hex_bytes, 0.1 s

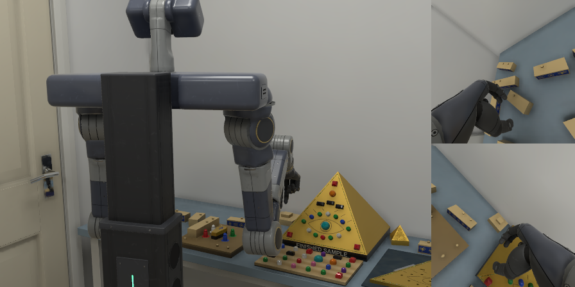R 207 492 1618, 0 100 0, 30 0 95, 40, tips 15 19 125, 23 74 125, 7 74 125, -10 40 66, -21 39 60. L -288 539 1796, -17 99 0, 2 1 -100, 43, tips 15 -18 125, 24 -76 126, 7 -76 125, -10 -40 66, -21 -39 60. Base. Camera 1423, 0 18 98, 100 2 0

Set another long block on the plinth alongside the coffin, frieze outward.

80080080080080080095A8008008008008008008008008008008008008008008007347778267917D16248CB800800800800800800800800800800800800800800800800800800
